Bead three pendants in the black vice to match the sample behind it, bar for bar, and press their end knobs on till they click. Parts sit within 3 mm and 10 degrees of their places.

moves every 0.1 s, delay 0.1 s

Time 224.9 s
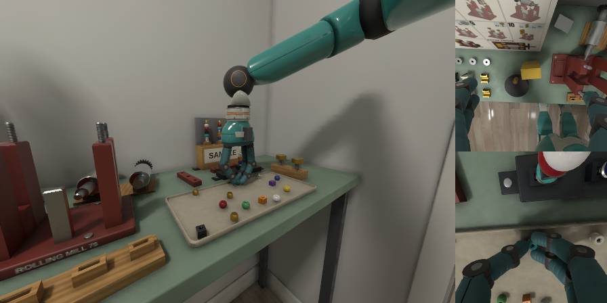C511 R507537344500600500584500554002t500489646i512509647m488507647e575448332 L395467282500600501583500555126t500575645i512426647m488426647e385426210 E466510

hold
R500498500
R500495500
R500491501500495500500
R500487502500489500500t500503499i500496499m500497499
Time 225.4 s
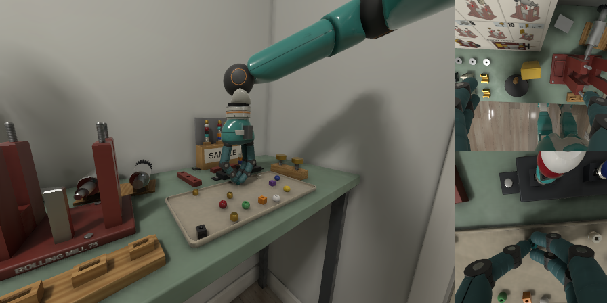C511 R507535344500600500583500556000t500492645i512507646m488504646e575447332 L395467282500600501583500555126t500575645i512426647m488426647e385426210 E466510

R501482504500485501500t500502499
R501479505500482501500i500498499
R501479507500481500500t500502499m500498499
R502479510500481499500
R502480512500481500500
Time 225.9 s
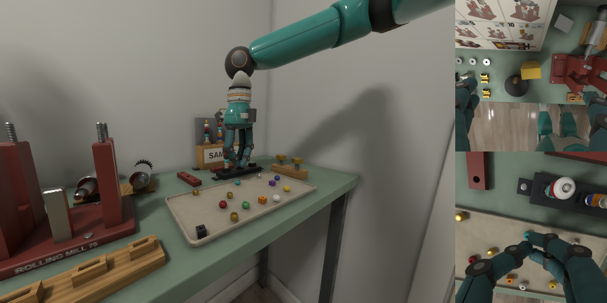C511 R508524348500600500560500580000t500493644i512504645m488503646e578445330 L394467282500600501583500555126t500575645i512426647m488426647e385426210 E466510

R502482513500481500500
R503484514500481500500t500501500m500499500e501495498
R503485516501481500500e500494498
R503486518501481500500
R504488519500481500500t500502499m500498499
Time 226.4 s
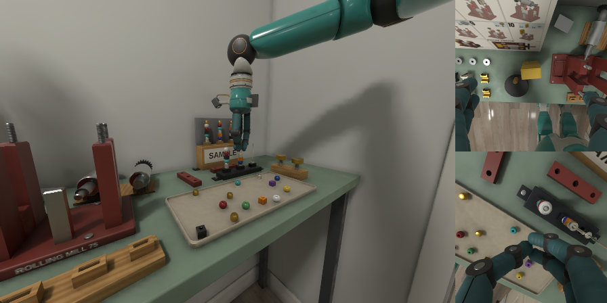C511 R509515356499600501528500596000t500493644i512504645m488504646e579444329 L395467282500600501583500555126t500575645i512426647m488426647e385426210 E466510

R504490520500481500500i500499500
R504491520500481499500
R503493521500481500500t500501500i500500501m500499500
R504496521500481500500i500499500
R504499519501483500500
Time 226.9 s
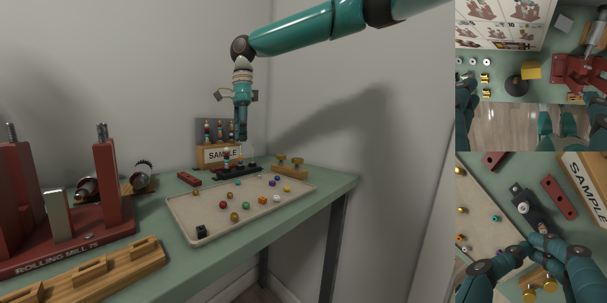C511 R512510368500600500490500599000t500493645i512505646m488504646e577445330 L395467282500600501583500555126t500575645i512426647m488426647e385426210 E466510

R503500516501487500500t500502499i500498499m500497499
R501501509500493500500
Rt500501500i500499500m500498500
R500500500t500501500
hold
R500500499
